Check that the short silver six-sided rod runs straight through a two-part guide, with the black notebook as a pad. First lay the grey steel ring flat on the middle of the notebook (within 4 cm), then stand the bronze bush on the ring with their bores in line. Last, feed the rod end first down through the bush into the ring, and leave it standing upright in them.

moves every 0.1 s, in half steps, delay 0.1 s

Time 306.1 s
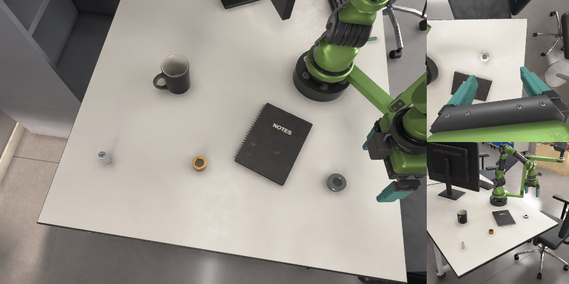C567 R575630289512599488498488401094e580561371

hold
R502512502500504496500
R503530506501510492500
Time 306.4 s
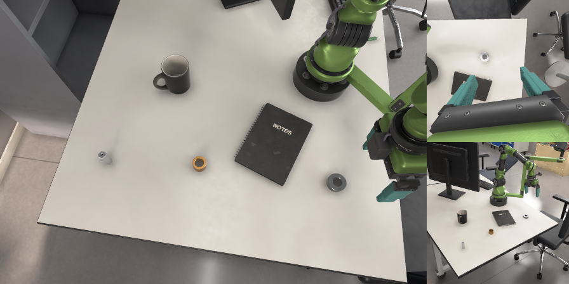C567 R575630289512599488498488401094e580561371

R503544510502518484500
R504548515501526476500
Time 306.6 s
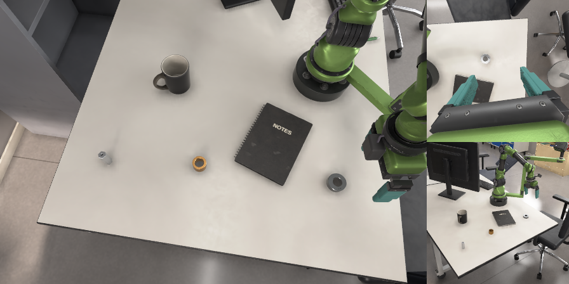C567 R575634289515598488493489401094e580561371

R506548519499532472500
R508544519498534469495
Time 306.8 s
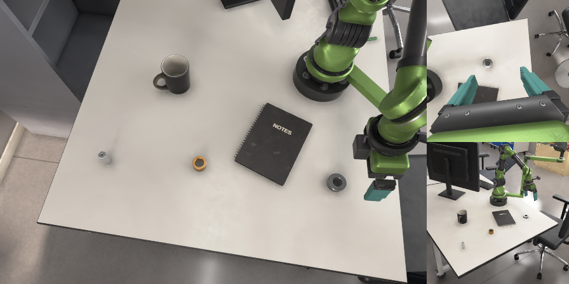C567 R576639291523596486481491402094e580561371

R506544519496534467500
R504544519494534467490
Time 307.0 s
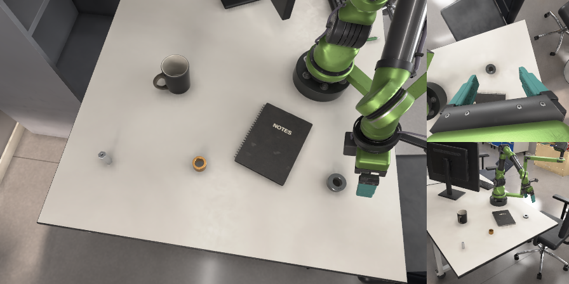C567 R577644293533593482468493406089e579561372

R506548517492534469500
R506550517488532468496
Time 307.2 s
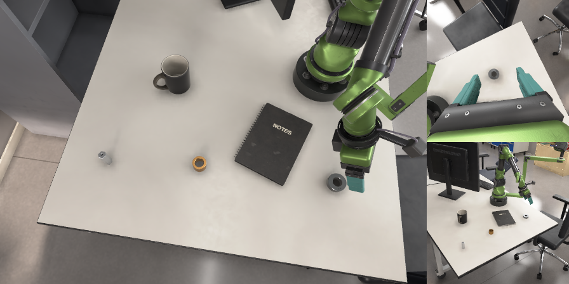C567 R577649295541588475455495411079e578561373

R504558517485532470500
R504570515485534470500
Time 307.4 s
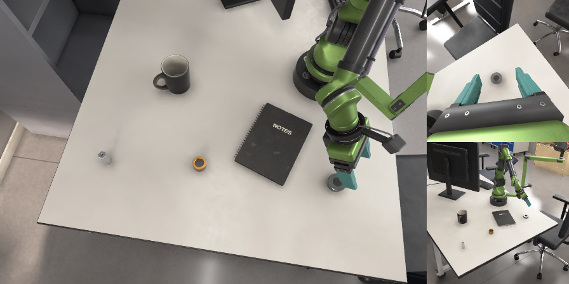C567 R578655297547581465444497417075e578561373

R503580512487530474500
R499586510486524482500
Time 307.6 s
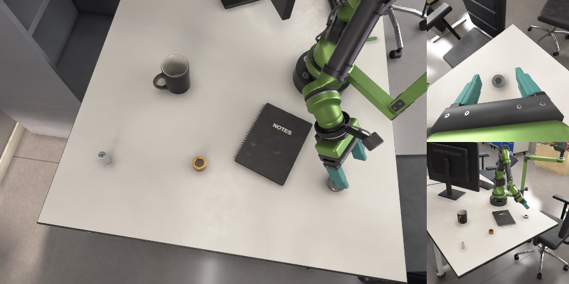C567 R578663299551574455434499425075e576562370

R499576506489516489500
R500556502
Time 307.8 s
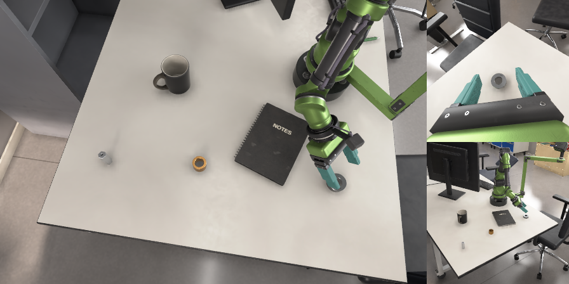C567 R578673300551568448428500430075e571564362

R500530500
R500512500
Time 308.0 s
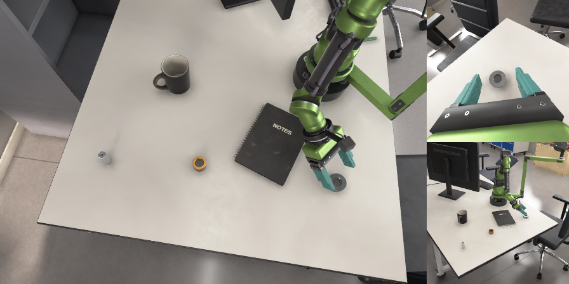C567 R578678300551567446427500431075e567567356

hold
R500500500500502500500
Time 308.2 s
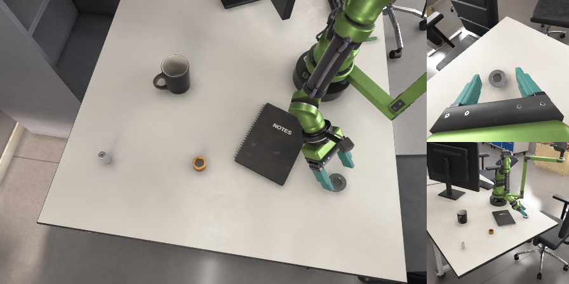C567 R578679300551567446427500431075e566568354

hold
hold
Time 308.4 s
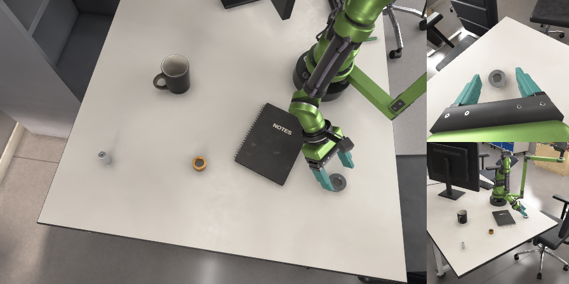C567 R578679300550567446427500432075e566568354

R502500498
R515510492
R526522487
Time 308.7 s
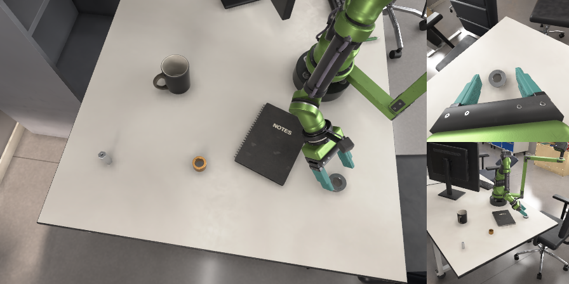C567 R578678300550567446427500432075e566568354

R521532490
R509536495500500500483
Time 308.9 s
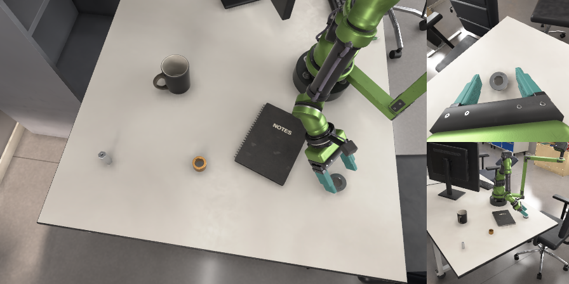C567 R581681298551567446427500432075e566569352

R502532498
R500526500
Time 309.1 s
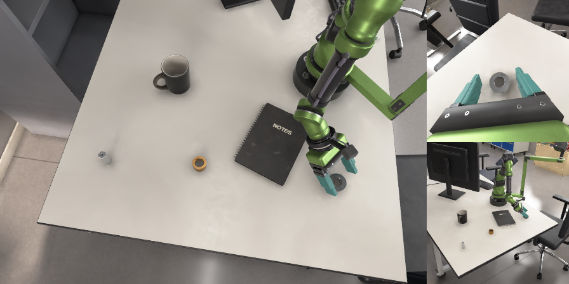C567 R582685298551567446427500432075e565571347

R500514500
hold
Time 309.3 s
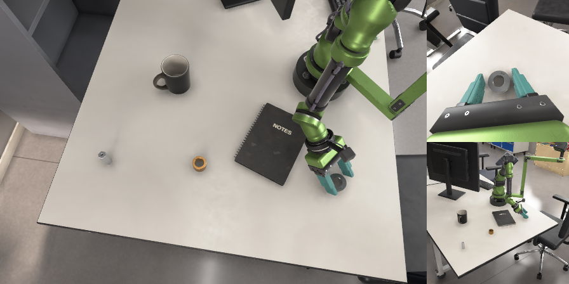C567 R582688298551567446427500432058e563574345

R500500500
R500500500500500500479
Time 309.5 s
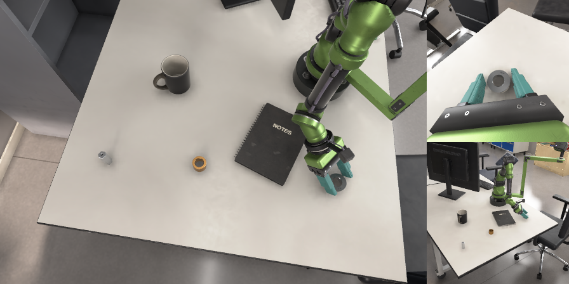C567 R582688298551567446427500432058e563574344

hold
hold
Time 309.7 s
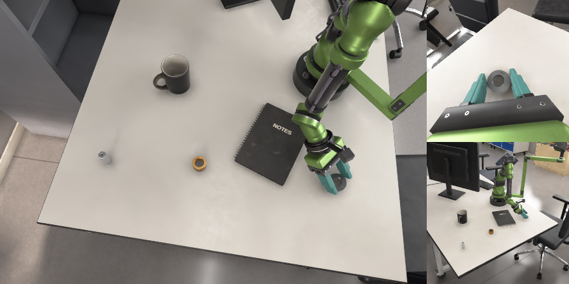C567 R582688298551567446427500432048e563574344

hold
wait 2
R494478501
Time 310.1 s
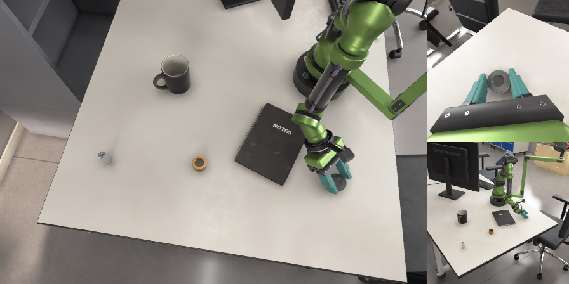C567 R582688298551567446427500432048e563574344

R481458506500502500500
R450454516500508500500
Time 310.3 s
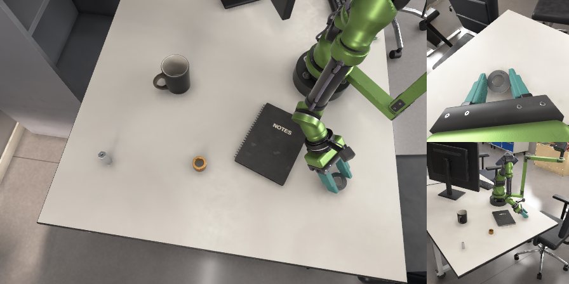C567 R581685298550567446427500432048e563573346

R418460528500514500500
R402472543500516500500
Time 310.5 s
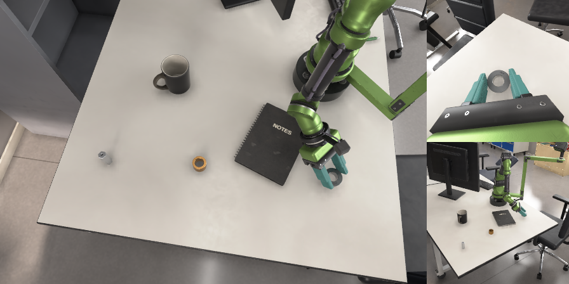C567 R575680300548567444424500435048e564569352

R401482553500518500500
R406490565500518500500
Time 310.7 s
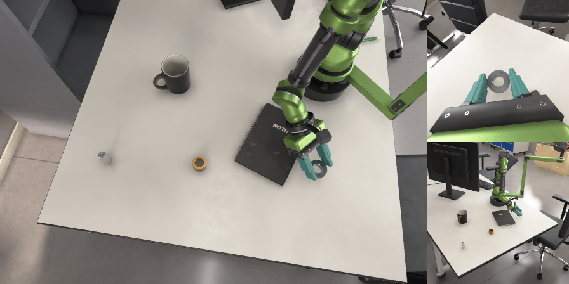C567 R564678305545567441420500440048e563568357

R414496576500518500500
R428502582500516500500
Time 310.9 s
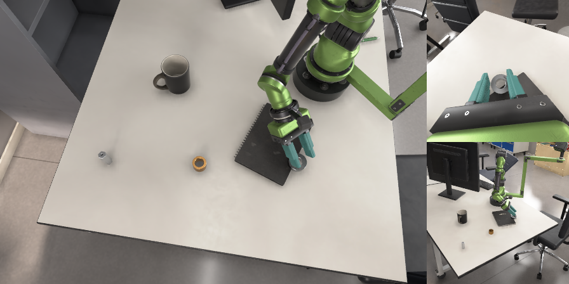C567 R554677313540567438416500445037e560567361

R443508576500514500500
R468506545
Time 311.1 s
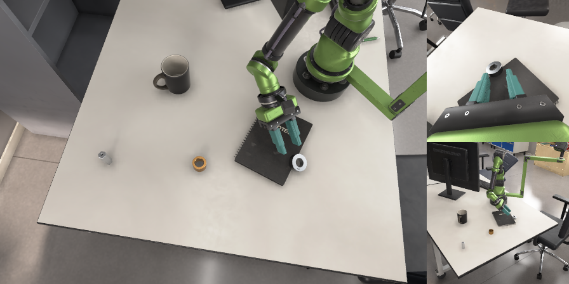C567 R547677321537567435413500451037e557567364

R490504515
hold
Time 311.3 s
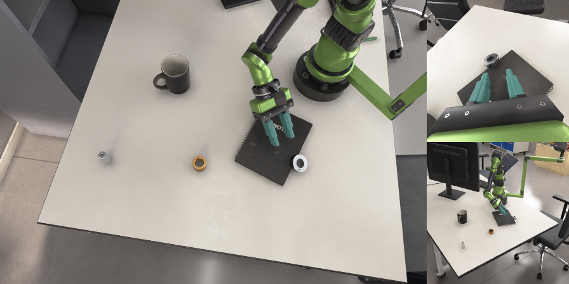C567 R544677325535567435412500452037e555567365

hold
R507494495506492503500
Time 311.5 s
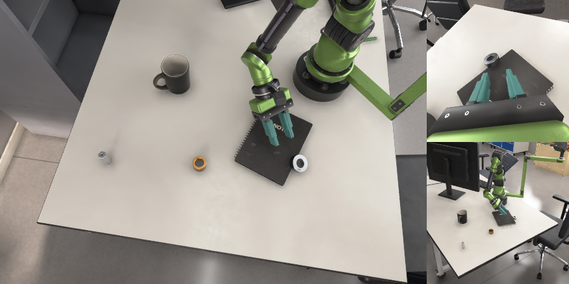C567 R544678325535567435412500452037e555568365

R514490488513482508508
R521488478518472514500
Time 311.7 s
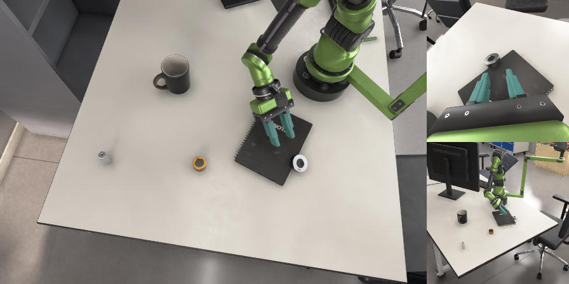C567 R545677325537569438414500449037e556567365

R523488475522466517538
R525490473524462519500
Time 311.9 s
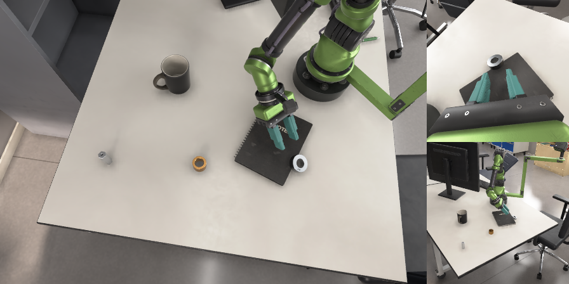C567 R547676322539576448421499439044e561565366

R526494471523462523500
R524496471521462525500
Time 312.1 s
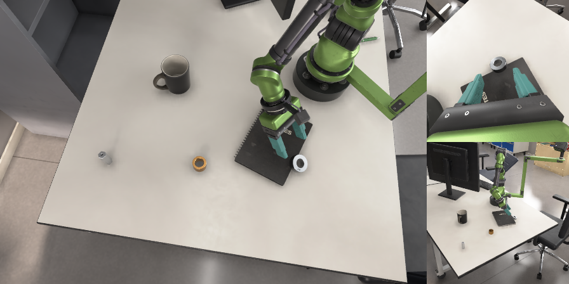C567 R550675319540583461430500428072e565564366

R519500474517466522500
R515506480512474518500
